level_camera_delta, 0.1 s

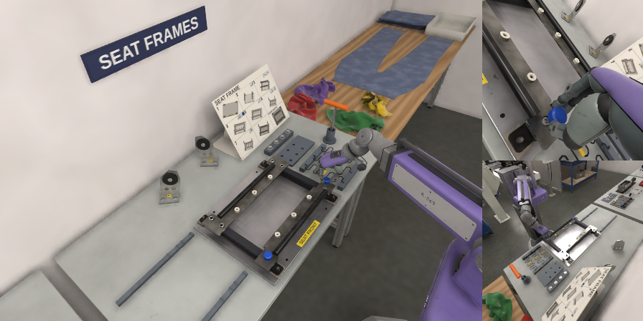R 286 890 847, 0 100 0, -97 0 25, 18, tips 15 29 122, 26 61 122, 6 64 123, -8 28 64, -17 31 56. Base. Camera 999, -3 68 74, 100 4 0

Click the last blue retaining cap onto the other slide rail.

R500500500500500500485t506536481i496483494m499479490r500500498l501500502 B500500500
